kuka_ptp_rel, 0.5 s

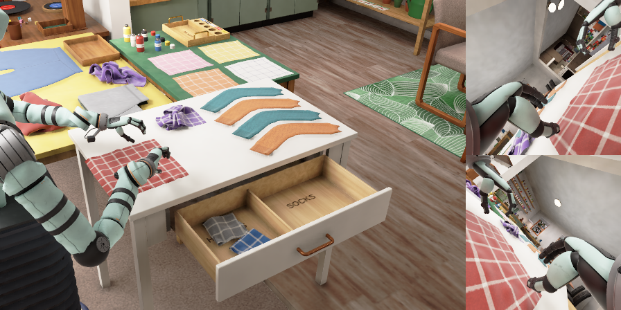R joints 24 29 -39 105 9 -31 42, 531 -40 906, 53 35 -77, 64 43 64, 41, tips 13 13 105, 18 66 105, 3 66 105. L joints 18 46 -35 110 0 -26 60, 532 166 906, 58 -27 -77, -69 33 -64, 41, tips 12 -13 105, 18 -66 105, 3 -66 105. Torso joints 288. Base. Camera -34 -1321 1853, 46 70 -55, 84 -54 2

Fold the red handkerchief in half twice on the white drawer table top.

R: PTP_REL {A1 -15.45, A2 2.34, A3 -0.39, A4 15.08, A5 -6.98, A6 3.48, A7 -3.30}
R: GRIP(41.6)
L: PTP_REL {A1 -18.08, A2 0.42, A3 5.58, A4 13.79, A5 -8.72, A6 5.66, A7 -3.21}
L: GRIP(42.1)
